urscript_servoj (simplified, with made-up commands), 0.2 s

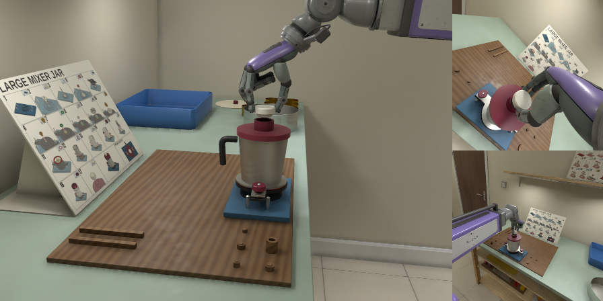R joints 2 93 24 4 -56 -7, 664 5 217, 0 0 -100, 100 6 0, 36, tips 15 17 122, 23 70 123, 6 67 123, -8 28 65, -17 31 56. Torso joints 694. Base. Camera 707 933 406, 3 -95 -30, -100 -4 2
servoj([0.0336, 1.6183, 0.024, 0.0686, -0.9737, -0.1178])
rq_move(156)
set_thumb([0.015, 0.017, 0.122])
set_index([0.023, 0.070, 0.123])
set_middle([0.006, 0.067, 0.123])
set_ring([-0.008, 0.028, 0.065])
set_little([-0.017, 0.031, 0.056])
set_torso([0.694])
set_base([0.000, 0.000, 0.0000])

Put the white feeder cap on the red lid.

servoj([0.0337, 1.6131, 0.024, 0.0684, -0.9670, -0.1188])
rq_move(197)
set_thumb([0.016, 0.033, 0.119])
set_index([0.022, 0.061, 0.121])
set_middle([0.006, 0.060, 0.121])
set_ring([-0.008, 0.029, 0.064])
set_little([-0.016, 0.031, 0.057])
set_base([0.000, 0.000, -0.0002])
